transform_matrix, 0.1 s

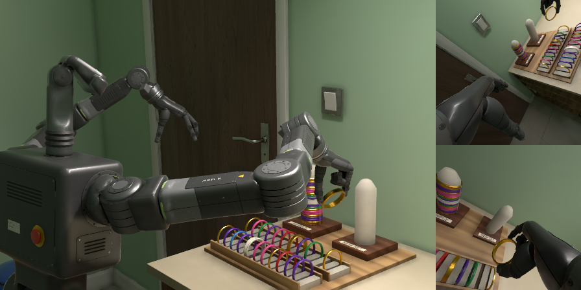R 577 -404 207, 6 1 -100, 93 -37 5, 43, tips 14 7 124, 15 84 125, 7 45 63, -10 42 56, -22 42 51. L 566 154 294, 0 0 -100, -73 68 0, 96, tips 15 12 123, 21 -106 124, 4 -106 125, -13 -107 122, -28 -104 102. Base. Camera -743 -1186 691, 73 65 -22, 66 -75 -3
right matrix: 0.374 0.926 0.061 0.577 0.927 -0.375 0.005 -0.404 0.028 0.055 -0.998 0.207; gripper: 0.043; thumb: 0.014 0.007 0.124; index: 0.015 0.084 0.125; middle: 0.007 0.045 0.063; ring: -0.010 0.042 0.056; little: -0.022 0.042 0.051
left matrix: -0.679 -0.735 0.000 0.566 -0.735 0.679 -0.004 0.154 0.003 -0.003 -1.000 0.294; gripper: 0.096; thumb: 0.015 0.012 0.123; index: 0.021 -0.106 0.124; middle: 0.004 -0.106 0.125; ring: -0.013 -0.107 0.122; little: -0.028 -0.104 0.102
base: 0.000 0.000 0.000

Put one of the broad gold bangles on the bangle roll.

right matrix: 0.405 0.904 0.136 0.606 0.892 -0.424 0.159 -0.408 0.201 0.057 -0.978 0.232; gripper: 0.028; thumb: 0.015 0.019 0.124; index: 0.016 0.071 0.124; middle: 0.007 0.045 0.062; ring: -0.010 0.042 0.057; little: -0.021 0.041 0.052
left matrix: -0.679 -0.735 0.000 0.565 -0.735 0.679 -0.005 0.154 0.003 -0.003 -1.000 0.295
